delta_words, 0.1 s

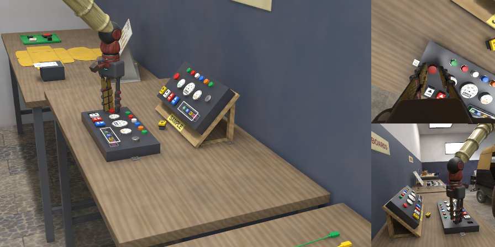R -261 623 1675, 0 100 0, 80 0 -60, 34. Camera 1545, 1 38 93, 100 -2 0

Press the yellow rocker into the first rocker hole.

R right 0 open 7
